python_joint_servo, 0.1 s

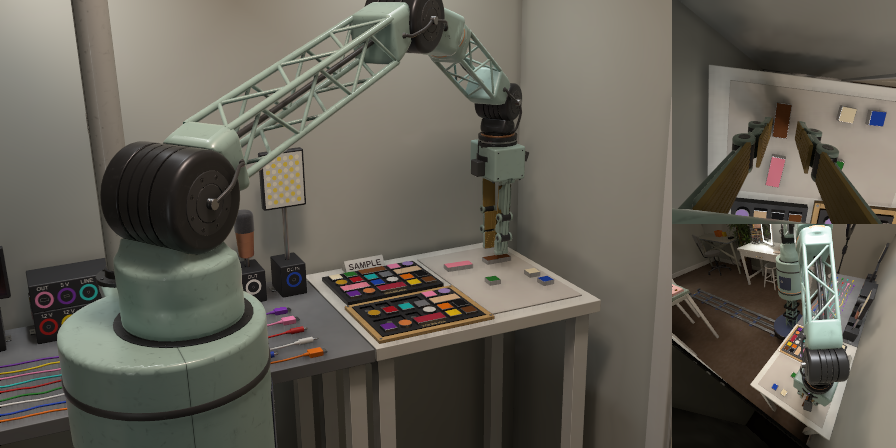R joints -34 71 53 0 57 35, 895 576 58, -1 -1 -100, -3 -100 1, 40. Torso joints 226. Base. Camera -183 -1168 795, 34 88 -32, 93 -37 -4
arm.servo_j([-0.587, 1.242, 0.922, 0.001, 0.993, 0.614])
arm.gripper.move(0.040)
torso.move(0.226)
base.move(0.000, 0.000, 0.000)

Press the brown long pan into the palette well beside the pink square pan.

arm.servo_j([-0.587, 1.248, 0.917, 0.001, 0.973, 0.614])
